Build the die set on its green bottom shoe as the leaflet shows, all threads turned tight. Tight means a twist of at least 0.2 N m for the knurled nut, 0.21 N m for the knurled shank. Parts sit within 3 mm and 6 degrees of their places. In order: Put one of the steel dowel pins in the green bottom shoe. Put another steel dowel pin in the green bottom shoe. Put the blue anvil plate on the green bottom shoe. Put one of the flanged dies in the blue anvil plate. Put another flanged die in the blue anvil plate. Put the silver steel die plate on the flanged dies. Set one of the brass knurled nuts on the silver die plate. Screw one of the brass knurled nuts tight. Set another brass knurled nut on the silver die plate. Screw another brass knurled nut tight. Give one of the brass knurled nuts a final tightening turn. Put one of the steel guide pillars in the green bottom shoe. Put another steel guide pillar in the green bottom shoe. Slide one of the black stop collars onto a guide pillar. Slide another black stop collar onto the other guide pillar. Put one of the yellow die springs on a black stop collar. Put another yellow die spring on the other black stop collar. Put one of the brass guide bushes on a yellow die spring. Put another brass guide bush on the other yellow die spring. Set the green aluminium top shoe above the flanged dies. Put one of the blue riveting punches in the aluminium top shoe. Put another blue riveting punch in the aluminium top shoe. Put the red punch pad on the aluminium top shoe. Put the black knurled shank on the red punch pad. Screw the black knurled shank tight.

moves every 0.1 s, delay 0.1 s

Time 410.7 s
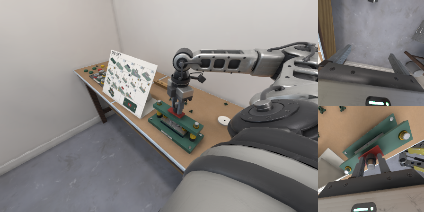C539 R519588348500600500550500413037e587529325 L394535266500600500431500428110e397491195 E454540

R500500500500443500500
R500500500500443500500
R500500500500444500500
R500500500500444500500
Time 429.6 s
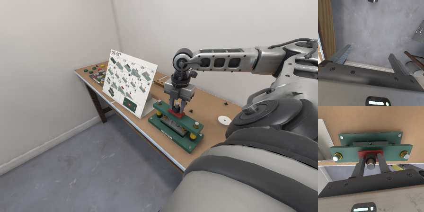C539 R519589348500600499588500453037e587527325 L394535266500600500431500428110e397490195 E454540

R500500500500448500500
R500500500500448500500
R500500500500448500500
R500501500500448500500e500503501
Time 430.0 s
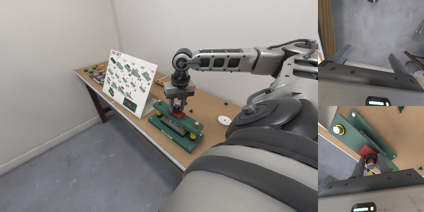C539 R519589348500600499596500528037e587528325 L394535266500600500431500428110e397490195 E454540

R500501500500448500500
R500500500500448500500
R500499500500447500500
R500500500500447500500
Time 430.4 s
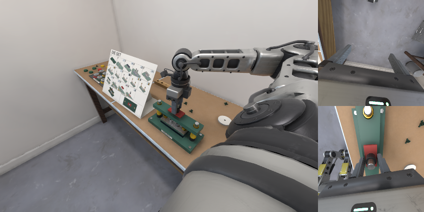C539 R519589348501600500549500587037e586529325 L393535266500600500431500428110e397490195 E454540

R500500500500448500500
R500500501500448500500
R500500501500448500500
R500500500500448500500
